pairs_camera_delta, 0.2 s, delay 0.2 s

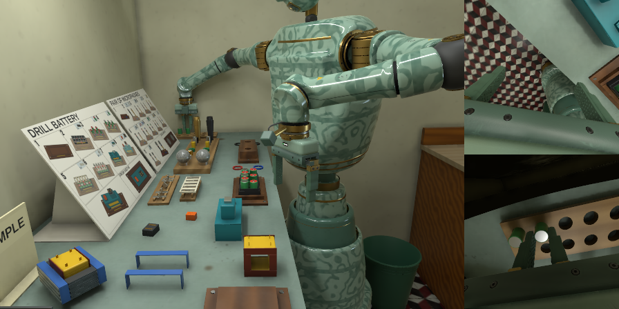R -229 -141 1720, 3 96 29, 100 -2 -6, 21. L 141 76 767, 4 96 29, -47 -24 85, 110. Base. Camera 1198, -3 -96 -29

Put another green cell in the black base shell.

R: position x=-1 y=-20 z=-7 rotation rx=+0.1 ry=-0.1 rz=+0.0 grip=-21 | L: position x=+0 y=+0 z=+0 | base forward=+0 left=+0 turn_left=+0.0
